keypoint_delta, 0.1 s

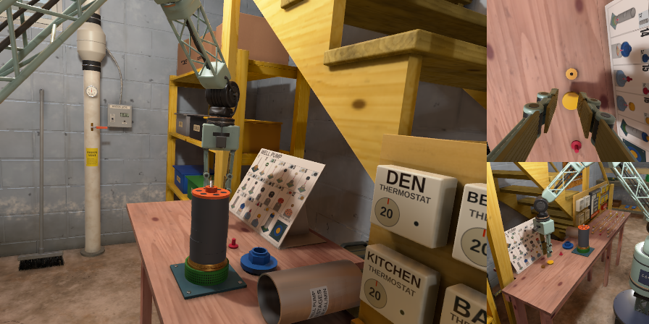R -71 277 1012, 0 100 -2, 99 0 14, 39. Camera 386, 1 15 99, 100 -7 0

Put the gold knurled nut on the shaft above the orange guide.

R496521538500499505500499506
